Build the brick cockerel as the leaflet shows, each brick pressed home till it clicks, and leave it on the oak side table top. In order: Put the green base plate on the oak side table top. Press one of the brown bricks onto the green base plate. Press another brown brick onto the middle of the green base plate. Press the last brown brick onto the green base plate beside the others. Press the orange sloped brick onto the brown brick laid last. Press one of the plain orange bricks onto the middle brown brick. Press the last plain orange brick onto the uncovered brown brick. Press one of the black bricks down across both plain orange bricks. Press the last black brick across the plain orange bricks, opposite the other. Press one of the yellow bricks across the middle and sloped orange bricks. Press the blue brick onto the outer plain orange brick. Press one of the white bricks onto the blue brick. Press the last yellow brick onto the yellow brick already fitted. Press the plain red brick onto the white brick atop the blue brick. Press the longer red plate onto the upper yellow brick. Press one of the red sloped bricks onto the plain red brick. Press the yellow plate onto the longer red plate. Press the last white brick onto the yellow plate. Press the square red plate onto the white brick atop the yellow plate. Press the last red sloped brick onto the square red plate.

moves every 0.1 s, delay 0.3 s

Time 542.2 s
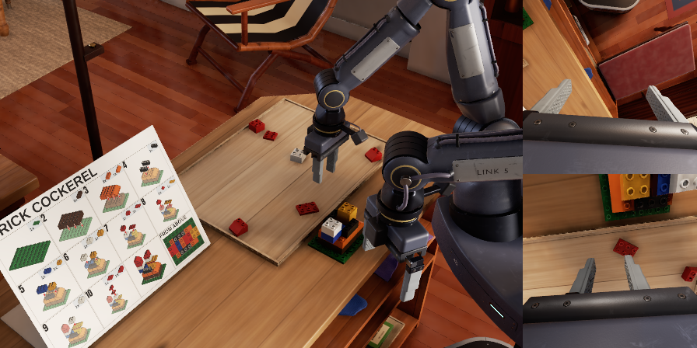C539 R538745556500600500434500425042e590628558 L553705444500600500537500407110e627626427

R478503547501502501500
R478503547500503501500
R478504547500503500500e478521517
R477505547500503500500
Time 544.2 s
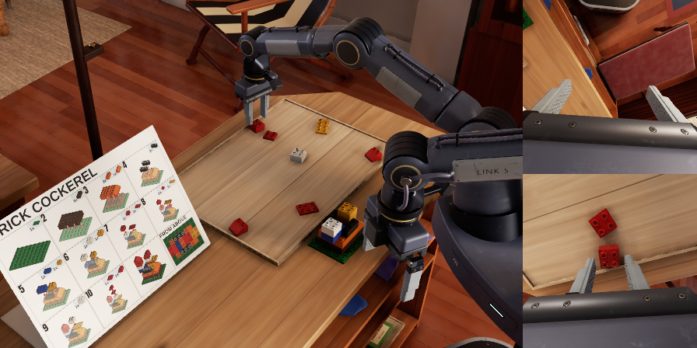C539 R500759632500600500423500436042e556675584 L553705444500600500537500407110e627626426

R502508499
hold
hold
R501498499500500500460
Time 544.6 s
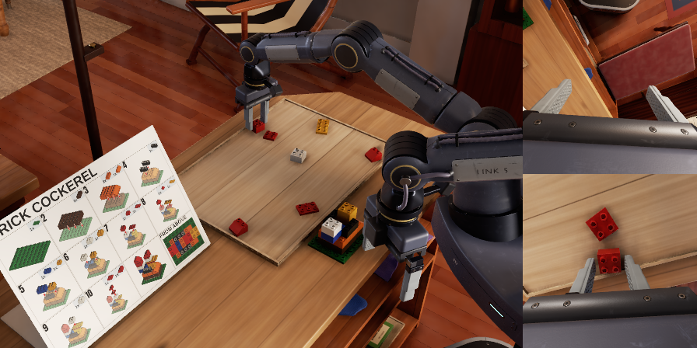C539 R500765632500600500423500436042e556677585 L553705444500600500537500407110e627626426

R501498499500500500460
R501499500500500500460
hold
R501499499500500500462
hold
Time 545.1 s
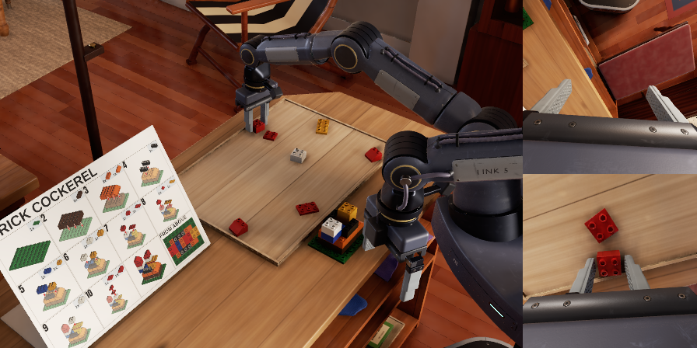C539 R500766632500600500423500436042e556678585 L553705444500600500537500407110e627626426

R501497499
R502492500
R502486497
R507482484501499500500
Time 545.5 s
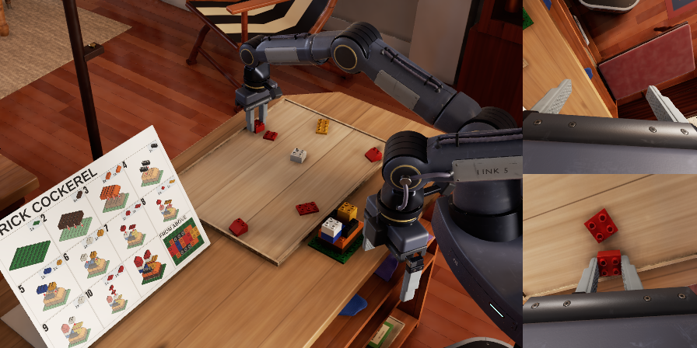C539 R500766632500600500423500436031e556678585 L553705444500600500537500407110e627626426

R512480469501498500500
R516480456500498500500
R519484452500498500500
R520486448500497500500
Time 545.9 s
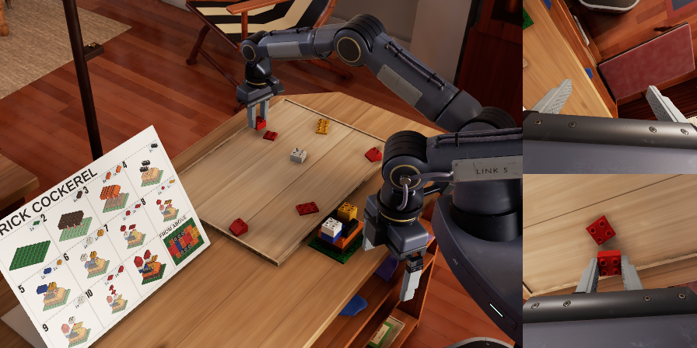C539 R502760628500600500424500436031e557672583 L553705444500600500537500407110e627626426

R520487447499497499500
R519488449499497499500
R519489448500497500500
R520490448500497500500
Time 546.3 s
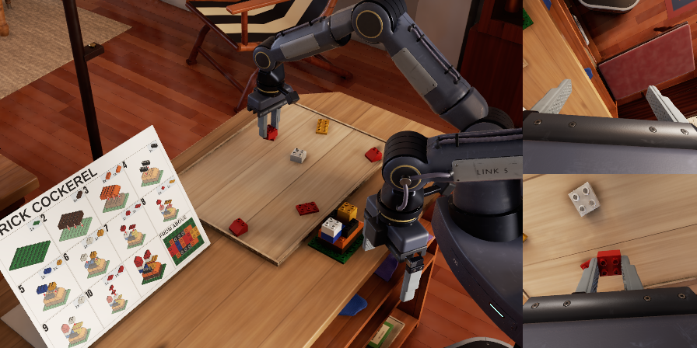C539 R509754607499600501426500433031e563653572 L553705444501600500537500407110e627626426

R520490448500497499500
R520490448499497499500
R519490448499497500500
R519491448500497500500
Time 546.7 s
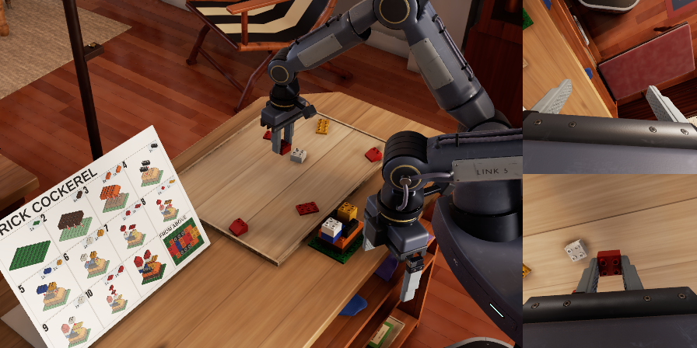C539 R517750585499600501429500430031e571640564 L553705444501600500537500407110e627626427

R520491447500497500500
R520491448
R519492448499498500500
R519493447500497500500
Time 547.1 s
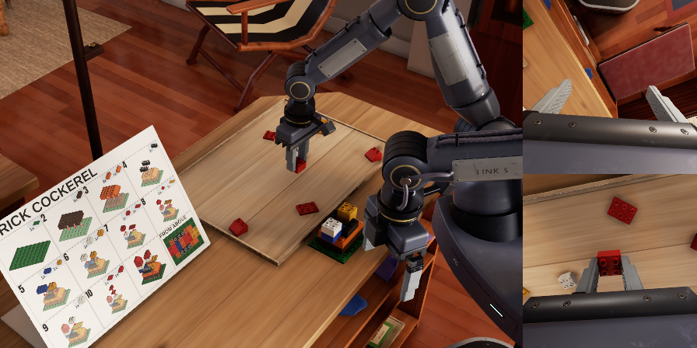C539 R525746563500600501432500426031e579633557 L553705444500600500537500407110e627626427

R519493448500497500500
R520494447500497499500
R520496449499497499500
R517501457499498500500
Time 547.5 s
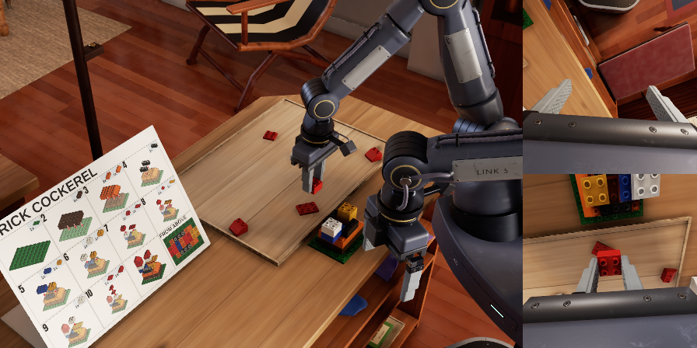C539 R532743541499600501435500424031e585628552 L553705444500600500537500407110e627626427

R512505468500498500500
R507504482500499500500
hold
hold
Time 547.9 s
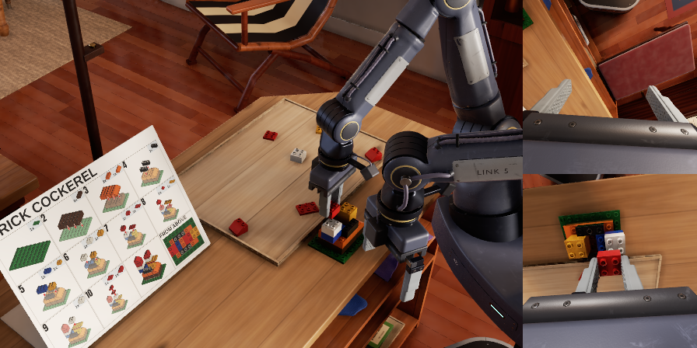C539 R539743521500600500438500422031e587627547 L553705444500600500537500407110e627626427

hold
hold
hold
R500500501
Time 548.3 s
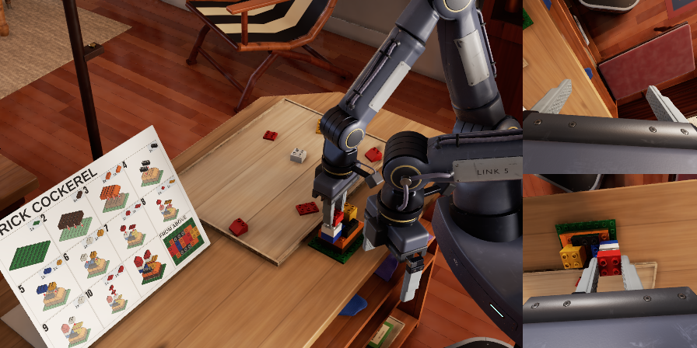C539 R540744518500600500438500421031e586627545 L553705444500600500537500407110e627626427

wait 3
R501501500
R501504500
R501505500
R501505500
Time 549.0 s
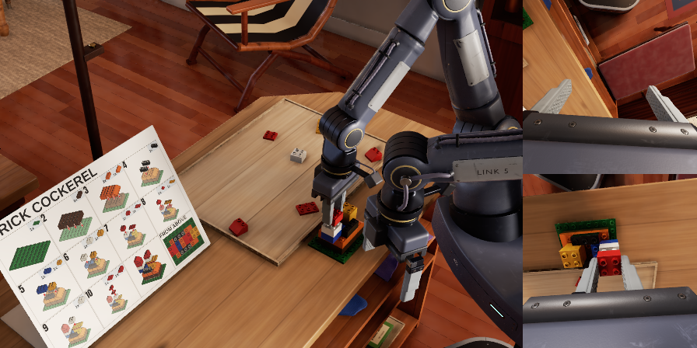C539 R540744518500600500438500421031e586627545 L553705444500600500537500407110e627626427

R501506500
R501508500
R501509500
R501509500
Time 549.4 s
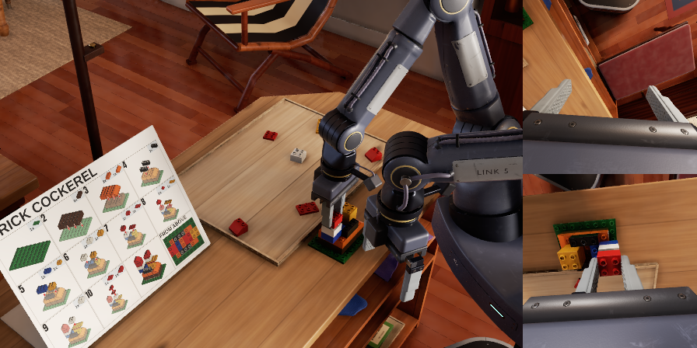C539 R540746518500600500438500421031e584627544 L553705444500600500537500407110e627626427

R502510500
hold
hold
R502504500
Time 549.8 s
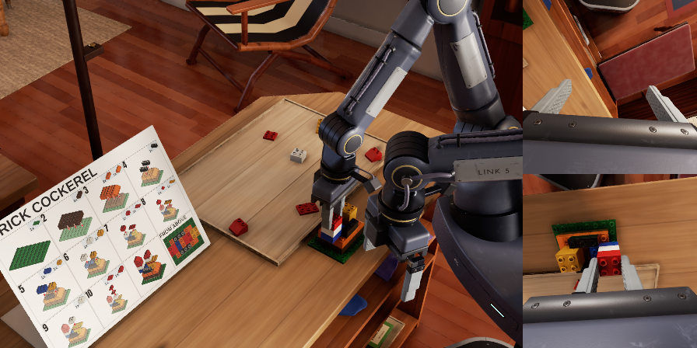C539 R540747518500600500438500421031e583628543 L553705444500600500537500407110e627626427

R502500500500500500511
R502499500
hold
hold
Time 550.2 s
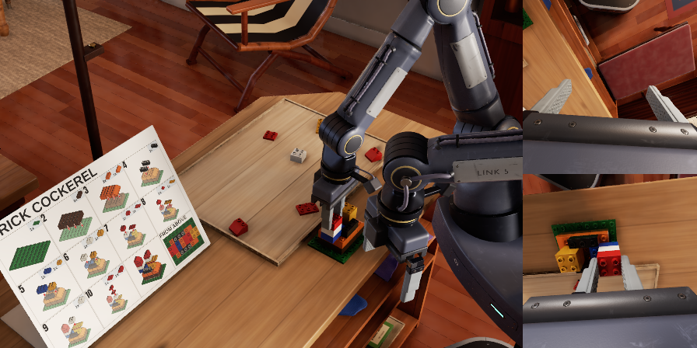C539 R540747518500600500438500421031e583628543 L553706444500600500537500407110e626626427

R501498500
R501489500
R500480502500501500503
R496478514500506500500
